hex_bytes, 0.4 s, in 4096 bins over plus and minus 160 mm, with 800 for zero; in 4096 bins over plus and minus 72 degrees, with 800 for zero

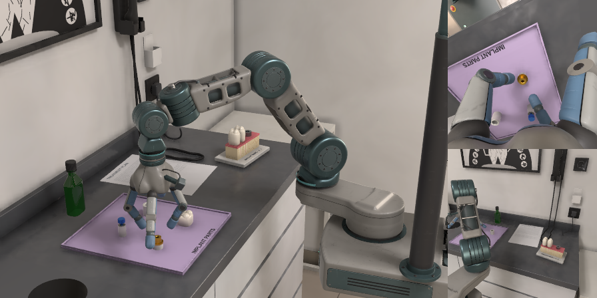R -170 761 1347, 0 100 0, -100 0 1, 47, tips 0 -33 157, 124 0 138, 0 32 157, -124 0 138. Camera 837, 0 39 92, 100 1 0

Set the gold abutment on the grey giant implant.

806804830800800800C428008417FE8008008008007B7805800800800
